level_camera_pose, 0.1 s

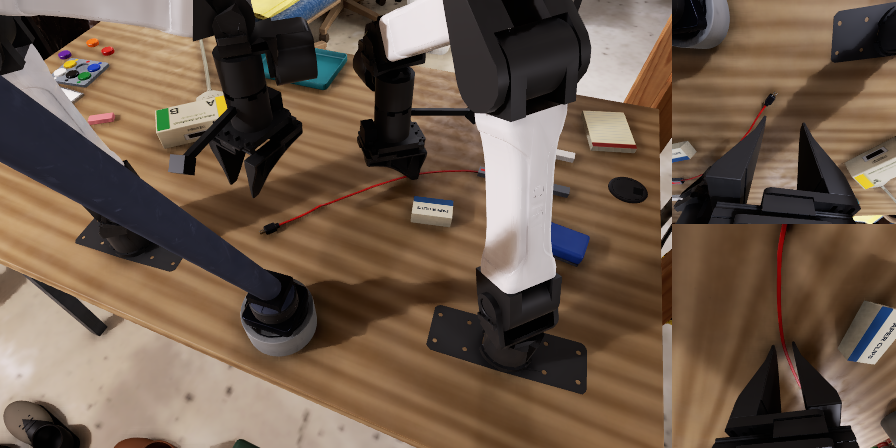R 103 557 557, -2 100 -7, 21 -6 -98, 22. L -168 464 451, -2 100 -1, -79 -1 61, 45. Camera 570, -5 78 62, 100 6 0
R526639389498600493521494402022 L458616363498600499421499561045

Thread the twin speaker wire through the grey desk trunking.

R526639390498600494521494402019
